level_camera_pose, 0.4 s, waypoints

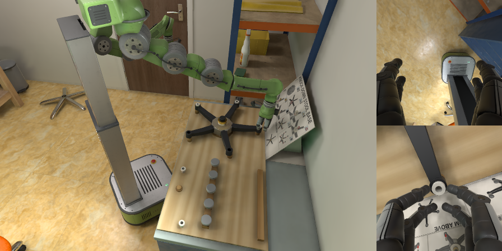R 381 911 926, 0 100 -1, 52 1 85, 28, tips 18 -23 147, 18 21 147, -18 12 144, -18 -12 144. L -141 828 1490, 0 100 0, 48 0 -88, 126, tips 18 74 147, 18 -74 147, -18 -74 147, -18 74 147. Base. Camera 991, -1 70 72, 100 2 0
R595728481500600499552501585028t500500500i500500500m500500500r500500500 L465707622500600500548500412126t500500500i500500500m500500500r500500500 B500500500

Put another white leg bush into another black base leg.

R595728481500600499552501585053t500489500i500513500m500522502r500479503
